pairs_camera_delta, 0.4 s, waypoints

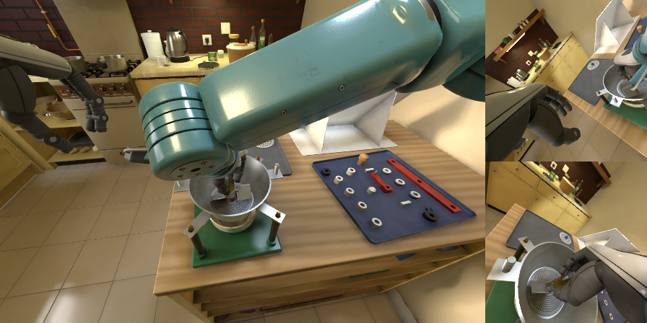R -27 46 366, 0 72 69, 37 -64 67, 24, tips 15 27 124, 24 67 125, 6 66 125. L -235 -41 247, 1 74 68, -17 67 -73, 35, tips 15 -22 124, 24 -72 125, 6 -72 125. Base. Camera 1300, 0 -74 -67

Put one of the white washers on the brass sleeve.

R: position x=+1 y=-37 z=-33 grip=+1 thumb thumb_x=+0 thumb_y=-1 thumb_z=+0 index index_x=+0 index_y=+1 index_z=+0 middle middle_x=+0 middle_y=+2 middle_z=+0 | L: thumb thumb_x=+0 thumb_y=+0 thumb_z=+0 index index_x=+0 index_y=+0 index_z=+0 middle middle_x=+0 middle_y=+0 middle_z=+0 | base forward=+0 left=+0 turn_left=+0.0
